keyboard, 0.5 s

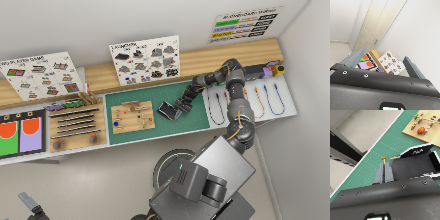R 78 1337 342, -42 67 -61, -82 0 57, 3. L -512 750 -133, -78 7 62, 56 -35 75, 110. Base. Camera 1385, 0 96 28, 100 0 0

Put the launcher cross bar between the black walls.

R> f9 x3
